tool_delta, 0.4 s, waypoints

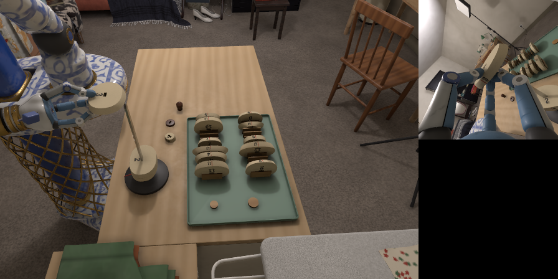R -282 436 509, 91 3 40, 0 100 -7, 8, tips 0 -17 145, 5 8 142, -5 8 142. Base. Camera 803, 0 75 66, 100 0 0

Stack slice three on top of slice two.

R495510533503505507492t500521488i483485486m517485485 B500500500
